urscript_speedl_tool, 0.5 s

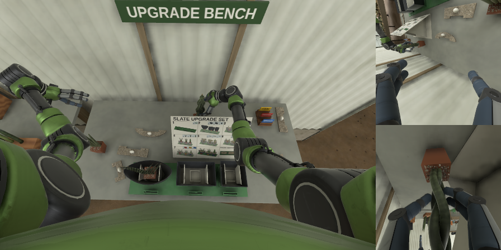R 79 857 501, -56 79 -25, 40 0 -92, 24, tips 0 -21 145, 12 18 147, -12 21 147. L -523 674 449, 73 67 8, -68 72 12, 119, tips 0 69 145, 12 -68 146, -12 -68 147. Base. Camera 997, 0 90 43, 100 0 0

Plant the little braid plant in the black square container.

speedl(in_tool([-0.010, 0.002, -0.022, 0.00, 0.00, 0.00]), a=5) # right
rq_move(239) # right
set_thumb([0.000, 0.004, -0.003]) # right
set_index([0.000, -0.005, -0.001]) # right
set_middle([0.000, -0.005, -0.003]) # right
speedl(in_tool([0.000, 0.000, 0.000, 0.00, 0.00, 0.00]), a=5) # left
rq_move(14) # left
set_thumb([0.000, 0.000, 0.000]) # left
set_index([0.000, 0.000, 0.000]) # left
set_middle([0.000, 0.000, 0.000]) # left
set_base([0.000, 0.000, 0.000])
